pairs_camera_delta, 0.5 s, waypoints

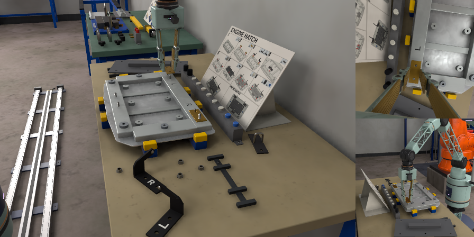R -41 -233 1346, 0 88 47, -96 13 -24, 35. Camera 558, 0 -88 -48

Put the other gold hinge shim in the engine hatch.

position x=+0 y=+3 z=+2 rotation rx=+0.5 ry=+0.0 rz=+0.0 grip=-9
